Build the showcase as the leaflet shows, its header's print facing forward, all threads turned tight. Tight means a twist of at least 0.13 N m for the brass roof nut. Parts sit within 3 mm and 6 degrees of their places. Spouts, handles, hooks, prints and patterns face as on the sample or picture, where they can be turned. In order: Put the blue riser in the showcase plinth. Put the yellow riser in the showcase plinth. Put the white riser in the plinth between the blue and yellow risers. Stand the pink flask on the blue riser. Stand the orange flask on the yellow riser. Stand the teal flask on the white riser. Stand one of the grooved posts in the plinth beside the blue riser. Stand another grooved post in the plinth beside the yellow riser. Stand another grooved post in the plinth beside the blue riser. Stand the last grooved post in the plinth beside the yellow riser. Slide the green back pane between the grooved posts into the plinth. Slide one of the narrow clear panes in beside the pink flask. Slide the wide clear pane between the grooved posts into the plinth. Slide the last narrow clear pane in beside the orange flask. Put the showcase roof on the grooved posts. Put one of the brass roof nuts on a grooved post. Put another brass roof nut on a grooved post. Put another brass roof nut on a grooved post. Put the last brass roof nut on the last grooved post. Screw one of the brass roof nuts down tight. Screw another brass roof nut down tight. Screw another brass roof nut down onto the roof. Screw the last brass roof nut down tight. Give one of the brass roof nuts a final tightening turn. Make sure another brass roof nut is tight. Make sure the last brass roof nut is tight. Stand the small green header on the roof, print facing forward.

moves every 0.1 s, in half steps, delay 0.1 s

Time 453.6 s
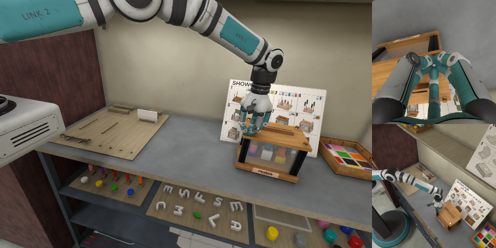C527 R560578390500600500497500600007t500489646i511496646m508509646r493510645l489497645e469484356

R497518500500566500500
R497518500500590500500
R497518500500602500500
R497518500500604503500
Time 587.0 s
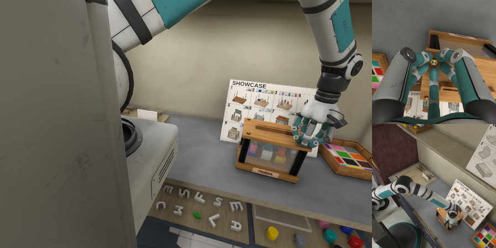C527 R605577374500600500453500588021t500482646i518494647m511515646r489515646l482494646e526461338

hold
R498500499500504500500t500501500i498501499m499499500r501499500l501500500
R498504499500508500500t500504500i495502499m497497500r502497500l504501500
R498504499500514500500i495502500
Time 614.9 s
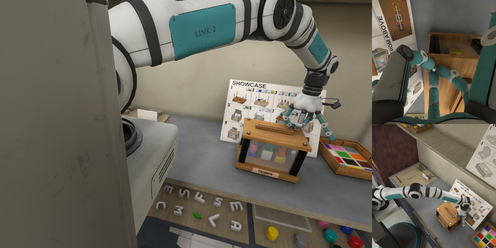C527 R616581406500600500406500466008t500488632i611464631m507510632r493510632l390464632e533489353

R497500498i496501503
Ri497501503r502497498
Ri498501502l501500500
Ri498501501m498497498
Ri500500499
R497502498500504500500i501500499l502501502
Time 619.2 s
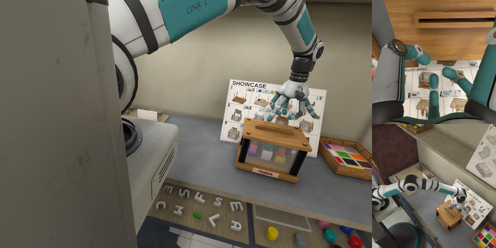C527 R602570411500600500481500598030t500477633i613463629m514518633r486519633l389464631e525473354

R460488508502590501500
R460490508502590501500
R459496505500588500500
R460500508500588500500
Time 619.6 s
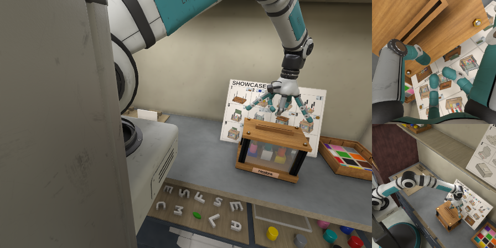C527 R594568413500600500547500588030t500477633i613463629m514518633r486519633l389464631e520467354

R460502511500588500500
R462506512500588500500
R462508512502588501500
R462508512502590501500
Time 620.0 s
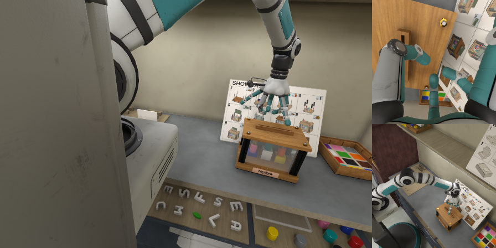C527 R586570415501600500588500548030t500477633i613463629m514518633r486519633l389464631e516463355

R463508513500590500500
R462508515500588500500
R461510514500588500500
R463512513500588500500
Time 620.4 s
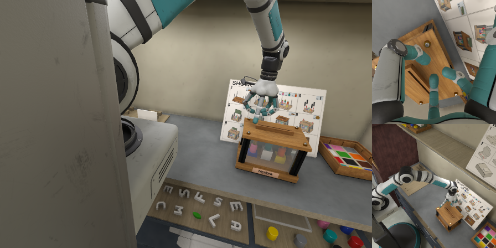C527 R577572419500600500597500475030t500477633i613463629m514518633r486519633l389464631e513461357

R465516512500582500500
R477522508502556501500
R488524503502528501500
R496514499
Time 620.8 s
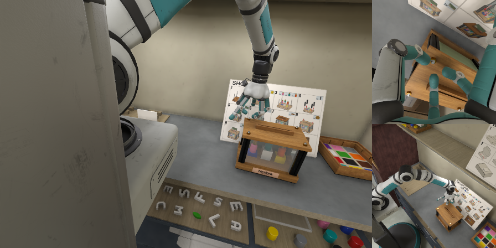C527 R571577421500600500573500431030t500477633i613463629m514518633r486519633l389464631e511460359

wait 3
R498498499
hold
R500500500
hold
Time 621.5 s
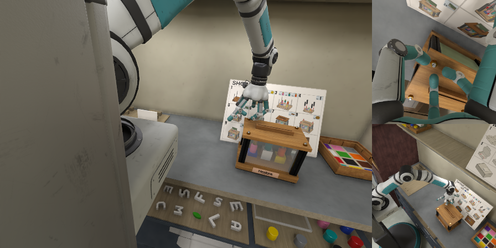C527 R571578422500600500572500430030t500477633i613463629m514518633r486519633l389464631e511461359

hold
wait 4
R498504496500518500500t500504500m498497500r502497500l498499498
R498510496500536500500t500505500m497496500r503496500
R498512496500542500500t500505500m497496500r503496500
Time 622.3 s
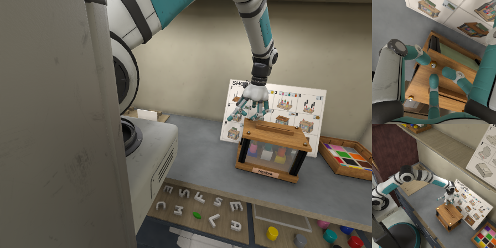C527 R571579422500600500568500427029t500478633i613463629m513518633r487518633l389464631e511462359

R498512496500538500500t500505500m497496500r503496500
R498506496498524499500t500505500m497496500r503496500l499500499
Rt500505500m497496500r503496500
R498498499501500498500t500505500m497496500r503496500
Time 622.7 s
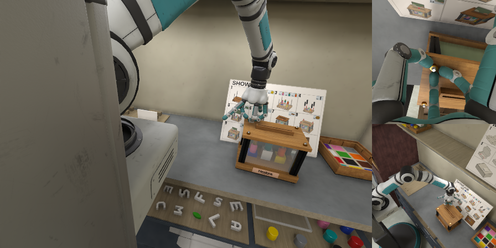C527 R571581421500600500546500411016t500484633i613463629m510513633r490513633l388463630e512463360

Rt500500499m497496500r503496500
Rt500499500m496496500r503496500
R500500497t500504497i499500501m498497497r502497497
Rt500511493i497501503m495494493r505494493l501500501
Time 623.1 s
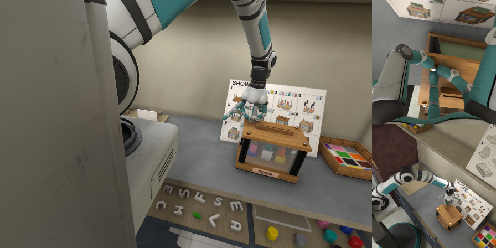C527 R571581421501600500546500411009t500486633i613463629m508510634r493510634l389464631e511462360

R498500499500504500500t500516487i495502504m492490488r508490488l504501504
R498500499500524500500t500516487i494502505m491489488r509489488l507502506
R500500497500546500500t500516487i494502505r509488488l507502506
R500500497500560500500i494502505l506502505
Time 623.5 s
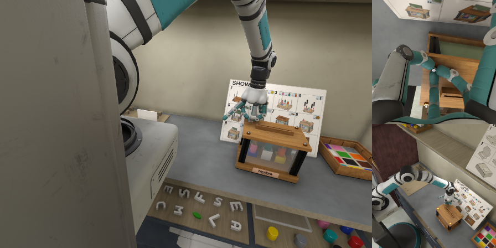C527 R571581421500600500543500410008t500488632i609465632m507509632r493510633l391465633e511462360

R500500497500568500500i494502504r507487488l505502504
R500500497500570500500i494502504
R498500499500564500500i494502504m488490488r506486488
R498500499500540500500i493502504
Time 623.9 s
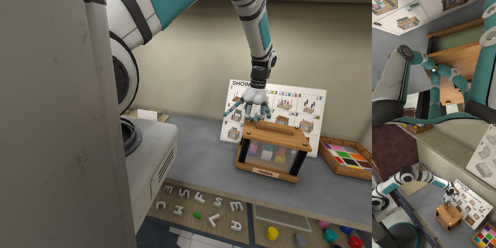C527 R571581421500600500493500400008t500488632i601467638m510508632r495511633l399467639e511462360

Ri493502504r505485488l501500501
Ri494502503m487491487
Ri495501503
Rt500512491i497501502m491492491r505489491
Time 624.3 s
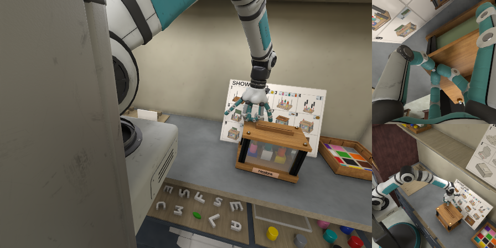C527 R571581421500600500476500403008t500488632i594469642m510508633r495512633l400468640e511463360

Rt500504497i501500500m496497497r501496497
Rt500499500i503499498m500501500r500501500
hold
Rt500498500m501501500r499501500
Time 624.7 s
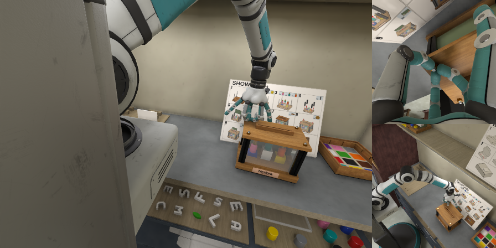C527 R571581421500600500476500403009t500488632i593470643m510508633r495512633l401468640e511463360

Rm501501500r499501500
Rt500496500m502503500r497503500
Rt500493500i506498497m503507500r494505500l495499497
Rt500495500i510497494m502508500r493504500l493498494
Ri511496493m500505500r495502500l491497492
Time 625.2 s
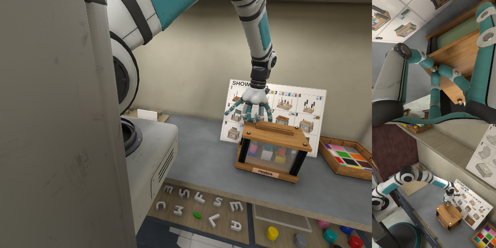C527 R571581421500600500475500403016t500483632i595469641m512511632r493515632l400467640e511463360

Ri511497492r498500501
Rt500499501i509497493l494498495
Ri507498494
Rr500499500
